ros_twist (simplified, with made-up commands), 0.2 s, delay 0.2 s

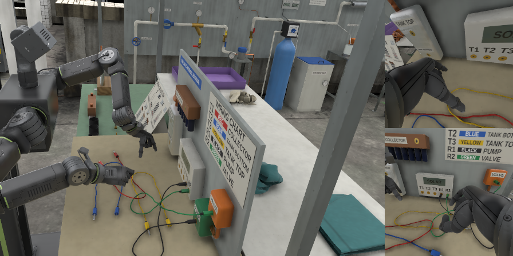R 373 -309 190, 29 60 -74, 96 -20 21, 15, tips 14 20 91, 14 59 91, 6 36 62, -8 34 55, -18 33 50. L 496 -71 132, 14 -36 -92, -74 -65 14, 61, tips 13 11 103, 13 -89 104, 5 -37 63, -8 -33 56, -17 -33 50. Base. Camera 317 -1246 879, 26 85 -46, 96 -25 10

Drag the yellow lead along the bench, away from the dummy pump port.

right_twist: {linear: {x: 0.000, y: 0.000, z: 0.000}, angular: {x: 0.00, y: 0.00, z: 0.00}}
right_gripper: {position: 0.015}
right_thumb: {thumb_x: 0.000, thumb_y: 0.000, thumb_z: 0.000}
right_index: {index_x: 0.000, index_y: 0.000, index_z: 0.000}
right_middle: {middle_x: 0.000, middle_y: 0.000, middle_z: 0.000}
right_ring: {ring_x: 0.000, ring_y: 0.000, ring_z: 0.000}
right_little: {little_x: 0.000, little_y: 0.000, little_z: 0.000}
left_twist: {linear: {x: 0.003, y: 0.004, z: 0.000}, angular: {x: 0.03, y: -0.02, z: -0.01}}
left_gripper: {position: 0.061}
left_thumb: {thumb_x: 0.000, thumb_y: 0.000, thumb_z: 0.000}
left_index: {index_x: 0.000, index_y: 0.000, index_z: 0.000}
left_middle: {middle_x: 0.000, middle_y: 0.000, middle_z: 0.000}
left_ring: {ring_x: 0.000, ring_y: 0.000, ring_z: 0.000}
left_little: {little_x: 0.000, little_y: 0.000, little_z: 0.000}
cmd_vel: {linear: {x: 0.000, y: 0.000}, angular: {z: 0.00}}
